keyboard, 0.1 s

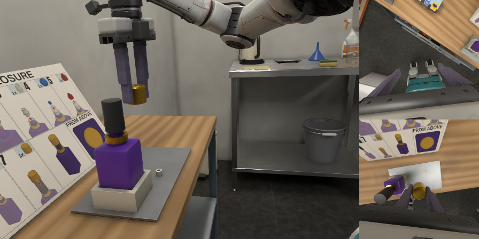R -108 128 611, 0 100 0, 52 0 85, 43. L 84 -58 61, 0 100 0, -44 0 90, 128. Base. Camera 326, -2 30 95, 100 6 0

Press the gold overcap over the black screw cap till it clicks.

R> a4 r13 s17 x10
